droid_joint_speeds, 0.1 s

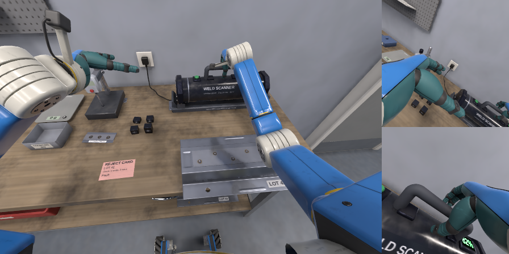R joints 51 19 -3 75 2 -66 22, 806 -236 1100, 40 -7 -92, 90 -14 40, 57, tips 15 6 125, 21 83 124, 5 74 126. L joints 44 55 -14 142 36 -92 133, 534 133 1273, 61 -69 -38, -72 -68 9, 96, tips 15 12 123, 21 -106 124, 4 -106 125. Torso joints 669. Base. Head -6 48. Camera 131 -7 1457, 66 -7 -74, -10 -99 0

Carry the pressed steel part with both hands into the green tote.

[0.02, 0.02, 0.02, 0.22, 0.02, -0.24, -0.01, 0.14, -0.004, 0.034, 0.010, 0.007, -0.019, 0.003, 0.000, 0.024, 0.004, -0.01, 0.01, 0.03, 0.03, 0.02, -0.01, 0.01, 0.00, 0.000, 0.000, 0.000, 0.000, 0.000, 0.000, 0.000, 0.000, 0.000, 0.000, 0.000, 0.000, 0.00, 0.00, 0.00]
